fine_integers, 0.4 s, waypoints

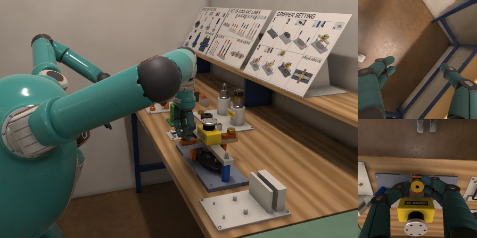R 471 -119 1021, 0 0 -100, -9 100 0, 21, tips 0 -22 145, 12 15 146, -12 18 146. L 325 533 856, 18 30 -94, 74 58 33, 94, tips 0 56 146, 12 -54 147, -12 -55 147. Base. Camera 178 -997 1417, 28 89 -35, 95 -30 -1
47144,-11901,102136,-1394,31368,39,2129,0,-2155,14539,1152,1540,14635,-1152,1827,14643,32465,53264,85620,13060,27628,5463,9374,0,5627,14563,1152,-5443,14675,-1152,-5470,14664,0,0,0

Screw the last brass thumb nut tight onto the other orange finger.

47271,-11918,102466,-14559,27829,72,2693,0,-2409,14439,1152,1834,14574,-1152,2046,14583,32439,53260,85604,13059,27627,5465,9420,0,5663,14552,1152,-5418,14658,-1151,-5539,14652,21,-4,0
